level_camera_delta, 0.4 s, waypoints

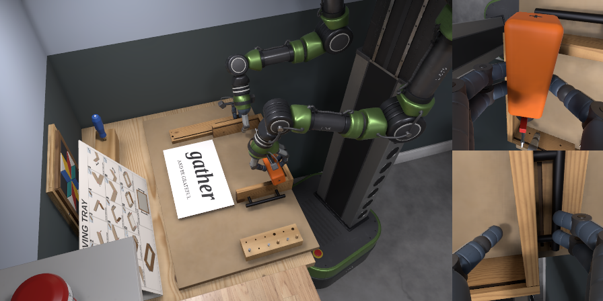R 30 1036 1001, -3 100 8, -29 -9 95, 54, tips 0 -36 145, 12 35 147, -12 35 147. L 122 952 732, 30 94 17, -91 34 -24, 35, tips 0 28 145, 12 -25 145, -12 -25 145. Base. Camera 1951, -2 77 64, 100 3 0

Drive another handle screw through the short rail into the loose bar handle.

R499500504498501500507t500497500i500504499m500504500 L500499500500500500485t500462482i500527490m500530487 B500500500
